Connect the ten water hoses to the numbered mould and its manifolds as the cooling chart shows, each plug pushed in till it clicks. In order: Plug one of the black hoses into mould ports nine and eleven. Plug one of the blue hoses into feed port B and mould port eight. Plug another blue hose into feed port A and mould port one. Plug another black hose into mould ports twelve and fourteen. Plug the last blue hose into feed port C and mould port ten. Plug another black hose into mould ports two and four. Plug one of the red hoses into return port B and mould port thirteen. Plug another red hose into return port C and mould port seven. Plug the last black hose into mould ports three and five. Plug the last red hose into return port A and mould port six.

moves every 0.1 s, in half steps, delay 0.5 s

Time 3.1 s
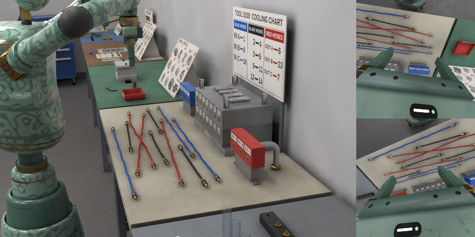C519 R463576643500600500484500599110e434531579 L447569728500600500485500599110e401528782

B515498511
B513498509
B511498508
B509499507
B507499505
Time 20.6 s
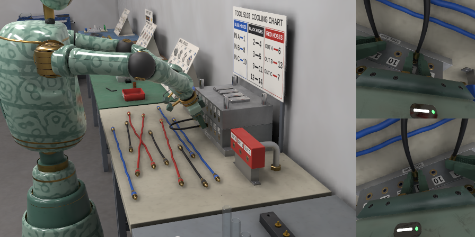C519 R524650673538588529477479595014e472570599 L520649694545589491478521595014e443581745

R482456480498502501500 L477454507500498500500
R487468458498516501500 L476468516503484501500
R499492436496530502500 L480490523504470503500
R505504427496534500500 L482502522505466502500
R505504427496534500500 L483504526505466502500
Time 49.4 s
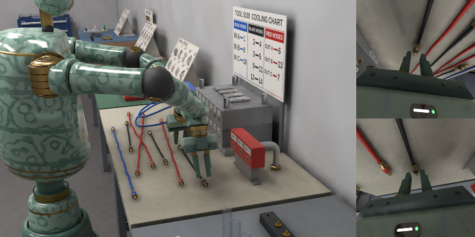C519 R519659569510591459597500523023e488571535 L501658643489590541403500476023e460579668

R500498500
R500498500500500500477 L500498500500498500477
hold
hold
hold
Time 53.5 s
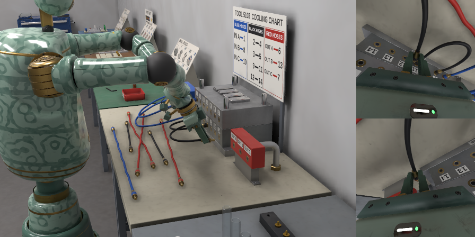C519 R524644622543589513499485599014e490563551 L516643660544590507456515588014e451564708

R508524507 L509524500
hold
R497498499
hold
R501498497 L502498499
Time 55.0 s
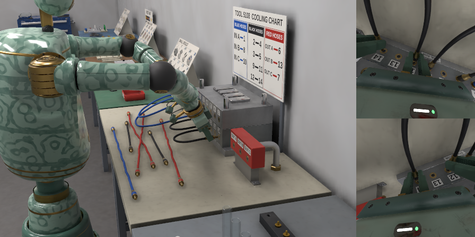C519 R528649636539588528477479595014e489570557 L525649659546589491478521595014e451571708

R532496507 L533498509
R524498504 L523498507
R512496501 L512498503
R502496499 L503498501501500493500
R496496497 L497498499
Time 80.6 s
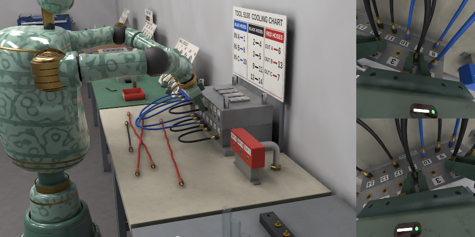C519 R524633672539588529476479595014e483565589 L520632694548588491478521595014e437562739

R480456476500504500500 L475454503500496500500
R478474453498518501500 L471468494501484502500
R480502430496532500500e505486455 L473490484504472503500
R484516419496536500500e505492455 L479500479505466502500
R485518416496538502500 L478500477504464503500
R483518417496538500500 L476502478504466503500
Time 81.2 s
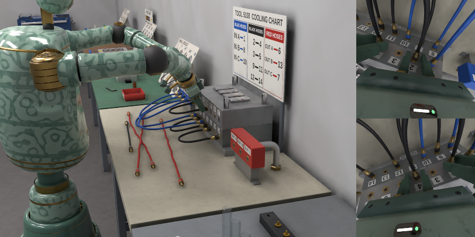C519 R521627670539588528477479595026e483561586 L517627694547588492477521595026e435558740

R482518420494538501500 L475502481504466503500
R484520419495538503500 L476502478504464503500
R485518416496540502500 L476502478504464505500
R483518417495540503500 L476504478504466505500
R481518418495538503500 L477502480502466504500
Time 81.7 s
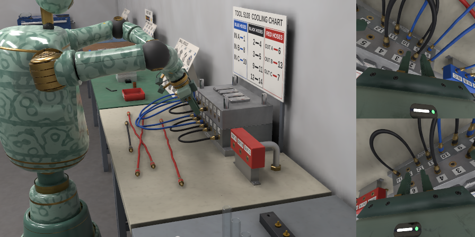C519 R517630649545589511509483598026e485557575 L510626689545589510449517584026e439554735

R482518420495538503500 L477502480502466504500
R482518420495538503500 L476502478503466505500
R482518420496538502500 L477504475503466505500
R481518423497538504500 L476504474503464505500
R479518428495538504500 L476502472503466505500
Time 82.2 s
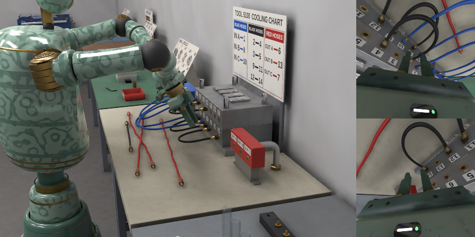C519 R513635629544590493541487590026e485556566 L505627684537589525425513565026e445552725

R480516430495538504500 L477502471500466504500
R480518430497538504500 L479504470500466504500
R480518430497536504500e491518458 L478504468500466504500
R480518430498536505500 L478502468500466504500
R478518431498538505497 L478502468500464504497
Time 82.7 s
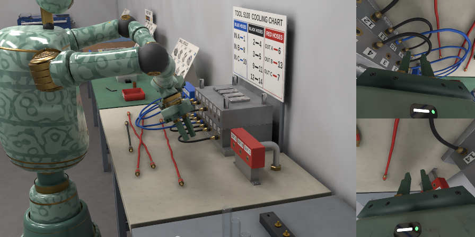C519 R508640607536590475570491570026e484558556 L498628678523590537407508537026e451552713

R479516432497538504500 L478506468500464504500
R480516434499536503500 L479510470498466505500
R482514442500530504500 L481512474498472505500
R485512454500524504500 L486510480499478503500
R493506475499514503500 L490506489501488502500
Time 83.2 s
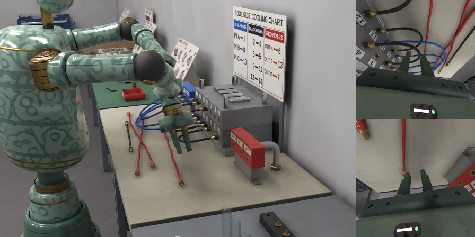C519 R503645588521591463591496541026e481562544 L493629669505590542400504504026e454554703

R497500493 L496500497500496500500
hold
hold
R504526498
R509552496
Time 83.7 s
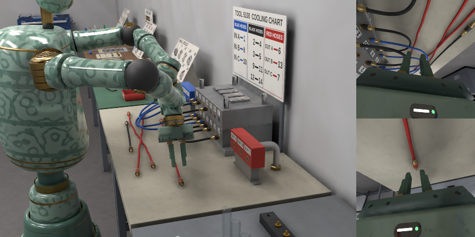C519 R499649573506591459599500514023e477565535 L488631662491591541403500477023e456558697

R508554498
R503544501499498498500
R498524501
hold
R500500500
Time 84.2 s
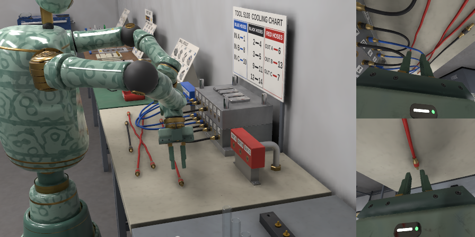C519 R499653572505591458599501513023e478568536 L488631662490591541403500477023e456558697

R500500500502500499477
hold
hold
hold
hold
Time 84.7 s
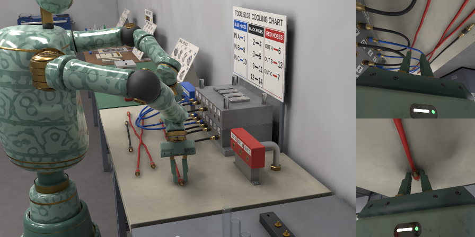C519 R500661572506590458599500514023e479572538 L488631662490591541403500477023e456558697

hold
hold
R499476498
R501452493
R507448463500498500500 L499498498
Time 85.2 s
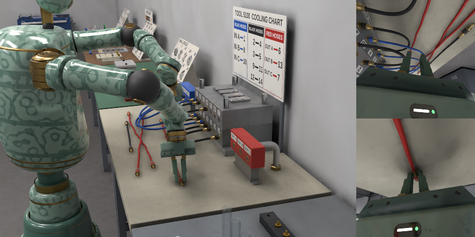C519 R500661572506591458599500514014e478572537 L488631662490591541403500477023e456558697

R513454434 L498500496
R517458419499496503500 L499500494
R517458414
R517456414500496500500 L501498497
R518456416499496498500 L501502497
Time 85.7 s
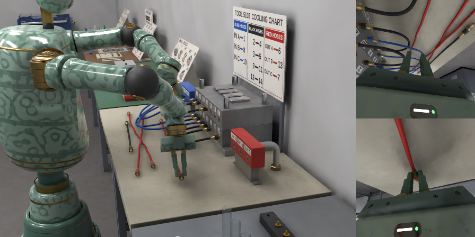C519 R501654569507591458599499515014e476566533 L488631662490591541403500477023e456558697

R520456415498496501500 L498514496
R519456414498496501500 L498532496
R518456416500496500500e448500456 L500550496
R519460418498496501500e452512463 L500562496
R517472423498496501500e460512472 L498562496
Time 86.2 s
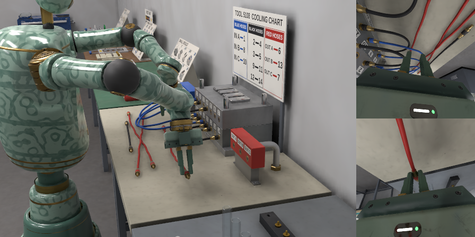C519 R506642546508591459598499519014e464559516 L488632661490591541403500477023e456559696

R514484436 L501552497
R507492463 L499530498
R501498488
R500498500499498498500
hold
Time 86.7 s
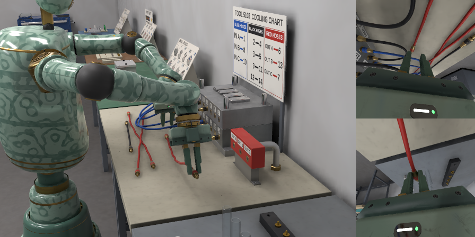C519 R512632523509591459597500523014e451560504 L488645660490591541403500477023e457569693

R498498501500500500500
L499502503500502500500
R500500500 L499514512500506500500
L499528521500512500500
L499534521500512500500
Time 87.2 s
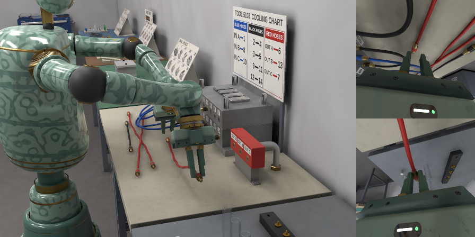C519 R513631518510591459597500524014e449561503 L488649660490591541403500477023e456571692

L498536514500508500500
L499534507500504500500e495528504
L499530503
L498516501
hold
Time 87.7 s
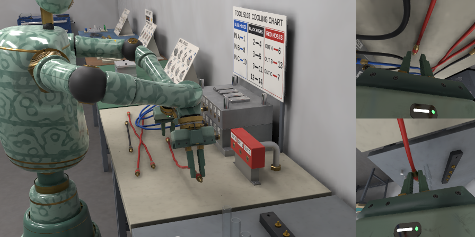C519 R513631518510591459597500523014e449561503 L488656663493591542401500484023e456574694

hold
L500498500500500500477
hold
hold
hold
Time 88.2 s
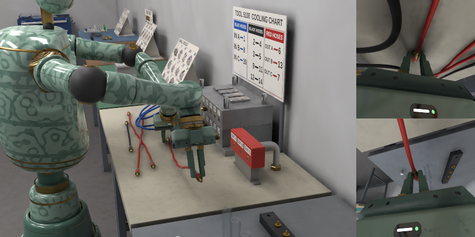C519 R513631518510591459597500523014e449561503 L488661664494591542401500485023e455579694

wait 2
L486480493
R501498502 L477456489500502500500
R504496505500494500500 L488432494500508500500
R508498507500486500500 L504412505500512500500
R512498512500480500500 L511398510500516500500
R514498516500478500500 L512398512500520500500
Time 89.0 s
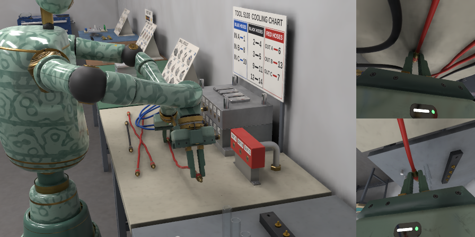C519 R513631518510591459597500523014e449561503 L488660664494591542401500485014e456577695

R518496520502472499500 L516422510500526500500
R523496525502466499500 L521450512500532500500
R523496529500464500500 L525474510500534500500
R523496534500464500500 L526488508499534498500e497494512
R522496536500464500500 L526492503500534496500
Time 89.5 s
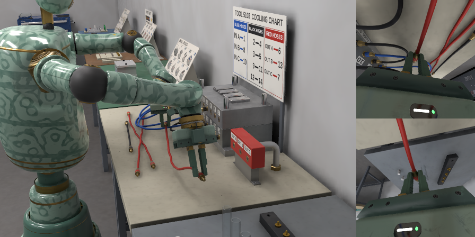C519 R516631520514590460594500534014e450560504 L487638664499591542400501496014e455559700

R522496538500462500500 L525494501500534496500
R520498543502462499500 L527494496498534496500
R520498546502464499500 L528494493496534497500
R519496549500464500500 L529492491498534496500
R518496553500464500500 L527494487498534496500
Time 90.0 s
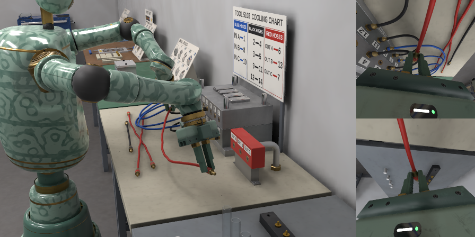C519 R522630528526591467578500563014e452560505 L494628666513591540404502527014e454553704

R518496556500464500500 L530496484496534495500
R517496559500462500500 L531500481496534495500
R514498562502464499500e523490520 L532506478496534495500
R516496566502464499500 L530510475496534495500
R515496568500462500500 L531512472496534495500
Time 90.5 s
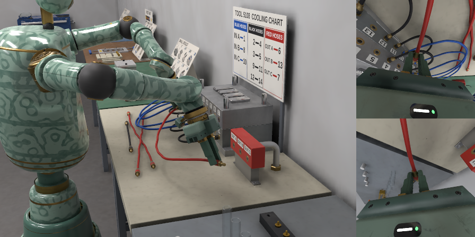C519 R528630540536591478551500586014e455559508 L502627665527591532418505557014e453552706

R514498571500464500500 L533516467494536496500
R513496574500464500500 L534518464491536495500
R512496576500464500500 L533520462491534495500
R511502579502464499500 L534524460492534497500
R509512575502466499500 L532532460492532497500
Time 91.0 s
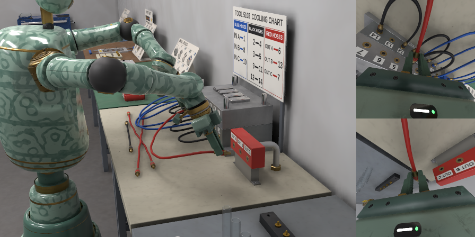C519 R532629558542590492518500598014e461557514 L511629659539590518441510580014e453555707

R510534549500478500500 L523548474494520496500
R509554520500492500500 L514560491
R512556506 L512558501500502500500
R512546501 L512548503
R507526501500500500500 L507528501
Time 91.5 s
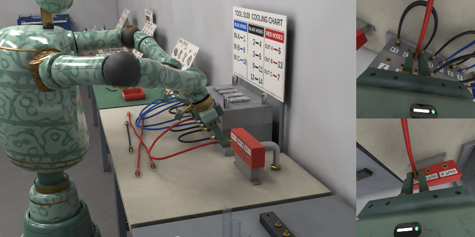C519 R536630579543590507484500599014e470557523 L520635648544590498470517594014e455565704

L501508502
hold
hold
hold
hold
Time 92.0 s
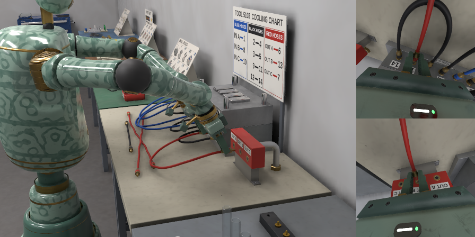C519 R539643584541590510477500597014e474563528 L525649646544589493477519595014e455575700

R512498501500498500500 L507496501
R523496502 L515494504
R523498502 L517496503
R517498503 L517498503
R518498505 L518498505
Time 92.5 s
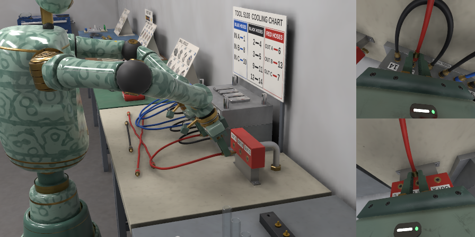C519 R539643584541590510477500597014e474563528 L525650646544589493477519595014e455575700

R524498504 L521498508
R532498507 L531500510
R534498506 L534500511
R534498506 L533500509
L525500506
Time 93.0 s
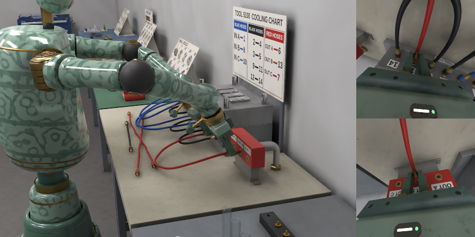C519 R544643585541591510476500597014e476564531 L529649647544590493477519595014e455576697

R514498502 L513498505
R504498500 L505498502
R497498499 L498498501
R492498497 L493498499
hold
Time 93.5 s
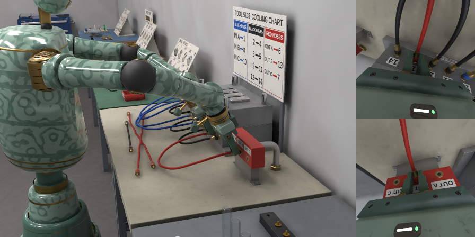C519 R546643585539592510476500597014e477565535 L532649648542590493476518595014e455577694

L494498501
hold
hold
R496498500500500500512 L496498500500500500512
R496494500 L495494503
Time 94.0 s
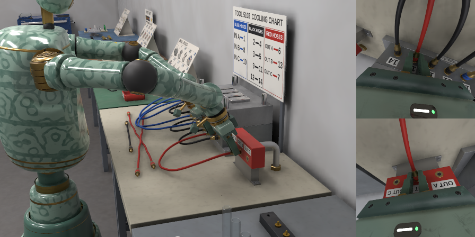C519 R546643585541590510476500597014e476564532 L532649648544589493477519595014e456576697

R483474497500502500500 L485472505e499486522
R471458496500506500500 L473452508500494500500
R458470500500518500500 L460448514503484501500
R446490503500530500500 L450454521504474503500
R443504505500536500500 L448460527504468503500
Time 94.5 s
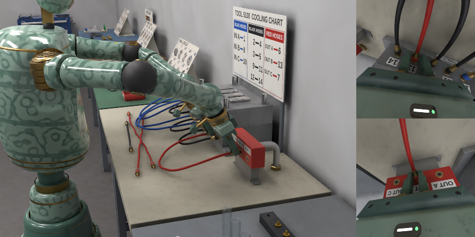C519 R546643585541590511476500597026e476564532 L531649648545589493477519595026e455576697

R444508509500536500500e504490509 L451464528504468503500
R444508509500534500500 L451464528504468503500
R443508507500536500500 L450464526504468503500
R443510507498536501500 L448470527504466503500
R443510507498536501500 L448478527504466505500
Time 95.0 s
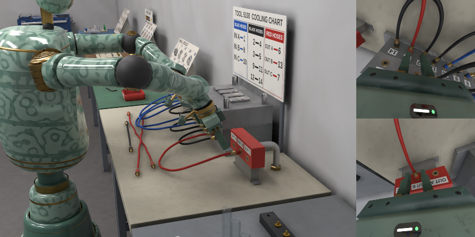C519 R534637585543590502496500600026e474560528 L520637652544590502461517590026e454565706

R443510507500536500500 L451490528504468505500
R443508507500534500500 L451500528504468505500
R442508508500534500500 L448504527504466503500
R443510509500536500500 L448506525504466503500
R444510509500536500500 L450508526503468505500
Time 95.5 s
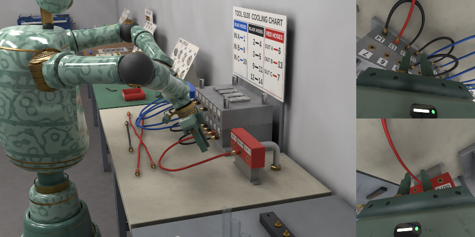C519 R519640587541590487530500595026e476559532 L507628660540590518435514575026e452554710

R443508507501536502500 L450508526503468505500
R442508508501536502500 L448508527503468505500
R442510508500534500500 L448508527502466504500
R443510509500534500500 L450512526502466504500
R443510507500536500500 L450518526503468505500e497520517
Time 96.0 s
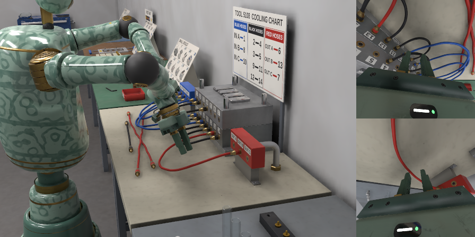C519 R503643589535590474560500580026e479560539 L493629667529590531415510552026e451552712

R443508507500536500500 L450528526501468506500
R443508509500534500500 L449536524500468504500
R442510508500534500500 L449538524502468504500
R443510507500536500497 L449540524500468504497
R443510507500536500500 L450540526500468504500
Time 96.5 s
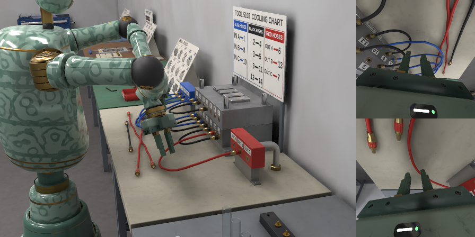C519 R487645591523591465584500555026e482565545 L479633674515591540403506523026e450554715

R444510509500534500500 L452540525500470504500
R451508508500530500500 L459534521500474504500
R462506505501522502500 L466526516499480503500
R478504501501512502500 L480514509501488502500
hold
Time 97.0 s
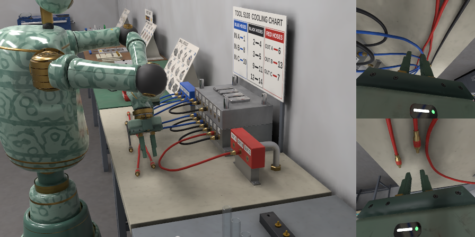C519 R470648593509590458598500520023e483572550 L464645682497591542401502489023e449563721

L499500498500500500500
hold
R499502498
R498524492
R498548487 L500498500
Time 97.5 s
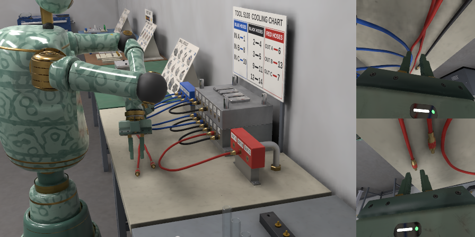C519 R463649594502591458600500506023e483577552 L459649685490591541403500476023e447569725

R498554490
R497546495
R500526500
hold
hold
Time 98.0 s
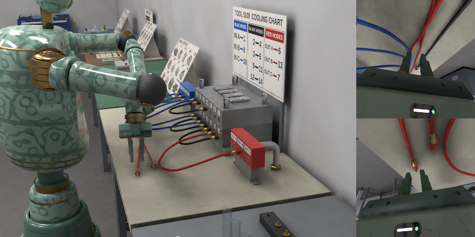C519 R463655593502591458600501506023e482580551 L459649685490591541403500477023e446569725

R500500500502500499477
hold
hold
hold
hold
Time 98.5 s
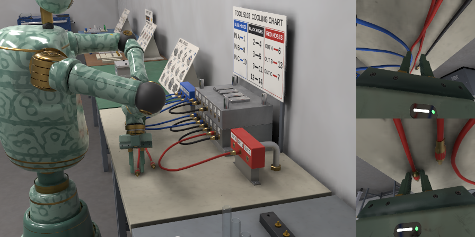C519 R463661592502591458600501506023e481584551 L459649685490591541403500477023e446569725

hold
R500476500
R501458493e502478486
R505468464498498501500e495478461 L500498496
R515488433498496501500 L501498488
R520496415500494500500 L502498486
R519498409500492500500 L502500486
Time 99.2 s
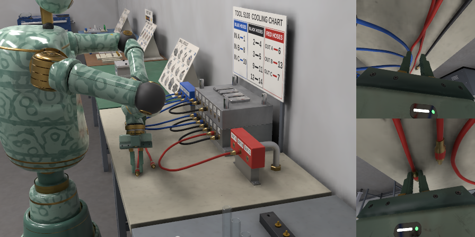C519 R463659592503591458600500506014e481583551 L459649685490591541403500477023e446569725

R517498410498492501500 L503500488
R520498411497494499500 L503500488
R520498411499494498500 L503500488
R519500409500494500500 L500500487
R520500411498494501500 L500498487
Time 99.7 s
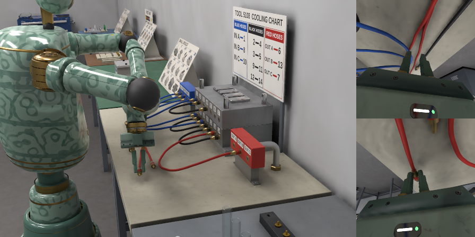C519 R467655575504591459599500511014e476575532 L459649682490591541403500477023e448569723

R520498411498494501500 L503498488
R520498411500492500500 L503500488
R517500414500492500500 L501500488
R515500424499494498500e427512462 L501500488
R513498439499496498500 L500500491
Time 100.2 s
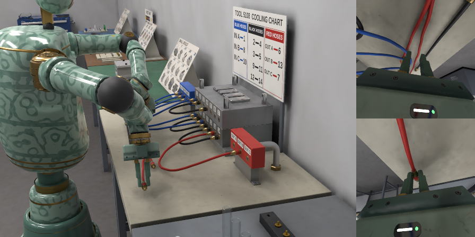C519 R473655550507591459599500517014e459570511 L460649679490591541403500477023e449570720

R507498463 L500498496
R504498489
R500498500498500501500
hold
hold
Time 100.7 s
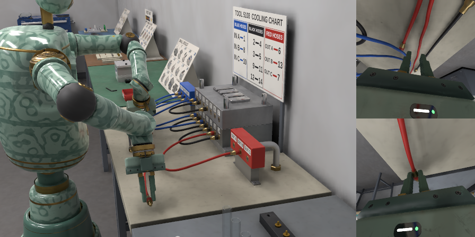C519 R478655528510591459597500523014e439570498 L461649675490591541403500477023e451570717

L510506506500508500500
L523514511500516500500
L532520516500522500500
L533522518500524500500
L529524515499520498500
